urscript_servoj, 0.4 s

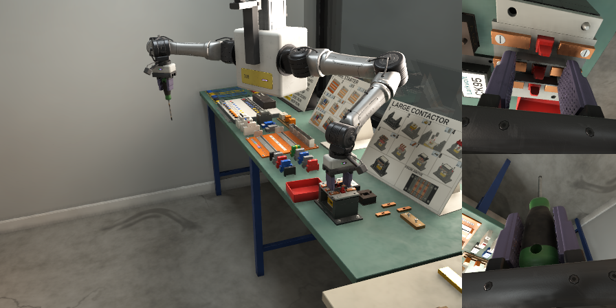R joints 97 56 -85 124 99 -97 -141, 419 -241 316, 0 0 -100, 49 -87 0, 31. L joints 70 99 -96 101 89 -64 68, 304 632 104, 0 0 -100, 92 -39 0, 48. Torso joints 394. Base. Camera 1296 1376 763, -55 -73 -40, -78 62 -7
servoj([1.6997, 0.9842, -1.4856, 2.1658, 1.7352, -1.6897, -2.4537]) # right
rq_move(170) # right
servoj([1.2170, 1.7342, -1.6699, 1.7563, 1.5475, -1.1177, 1.1913]) # left
rq_move(126) # left
set_torso([0.394])
set_base([0.000, 0.000, 0.0000])

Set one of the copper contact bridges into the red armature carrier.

rq_move(255) # right
servoj([1.2115, 1.7290, -1.6749, 1.7536, 1.5436, -1.1087, 1.1884]) # left
rq_move(98) # left
set_base([0.000, 0.000, 0.0001])
